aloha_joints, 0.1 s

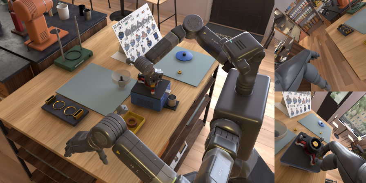R joints 119 16 -121 92 105 -103 163, 460 -154 186, 0 0 -100, -14 -99 0, 5, tips 25 40 123, 24 55 125, 6 64 126, -10 42 57, -22 41 52. L joints 12 109 18 94 106 -79 9, 400 487 408, 0 0 -100, -100 0 0, 96, tips 15 12 123, 21 -106 124, 4 -106 125, -13 -107 122, -28 -104 102. Torso joints 295. Base. Camera 27 858 1142, 34 -65 -68, -90 -44 -2
[0.204, 1.900, 0.321, 1.635, 1.853, -1.374, 0.166, 1.00, 0.015, 0.012, 0.123, 0.021, -0.106, 0.124, 0.004, -0.106, 0.125, -0.013, -0.107, 0.122, -0.028, -0.104, 0.102, 2.069, 0.280, -2.112, 1.605, 1.833, -1.801, 2.837, 0.05, 0.025, 0.040, 0.123, 0.024, 0.055, 0.125, 0.006, 0.064, 0.126, -0.010, 0.042, 0.057, -0.022, 0.041, 0.052, 0.295, 0.000, 0.000, 0.000]

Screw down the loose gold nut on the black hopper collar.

[0.202, 1.901, 0.322, 1.636, 1.853, -1.373, 0.166, 1.00, 0.015, 0.012, 0.123, 0.021, -0.106, 0.124, 0.004, -0.106, 0.125, -0.013, -0.107, 0.122, -0.028, -0.104, 0.102, 2.072, 0.281, -2.113, 1.621, 1.838, -1.800, 2.848, 0.31, 0.014, 0.024, 0.124, 0.024, 0.070, 0.126, 0.006, 0.070, 0.125, -0.010, 0.040, 0.065, -0.021, 0.039, 0.058, 0.295, 0.000, 0.000, 0.000]
